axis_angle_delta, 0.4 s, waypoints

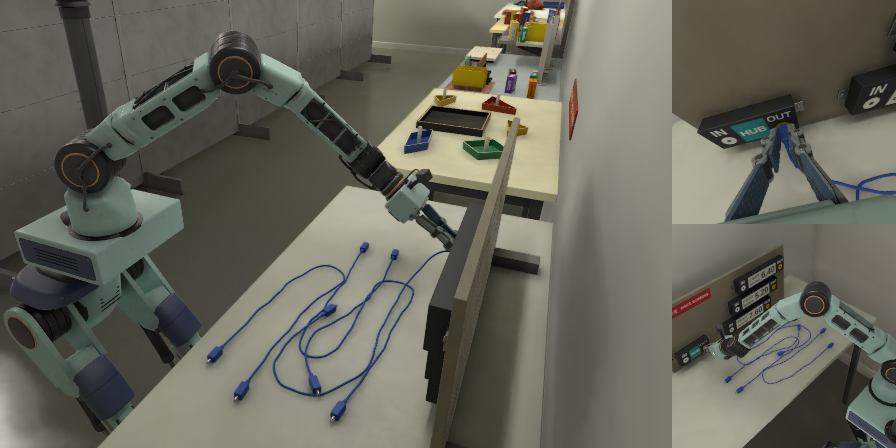R 737 301 84, 80 0 -60, 0 -100 -1, 14. Base. Camera 845 -712 666, -32 82 -48, 93 38 2

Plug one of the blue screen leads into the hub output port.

position: 0.1 -0.1 -0.1; rotation: -0.68 0.30 -0.67 0.6; gripper: 2.8
base: 0.0 0.0 0.0
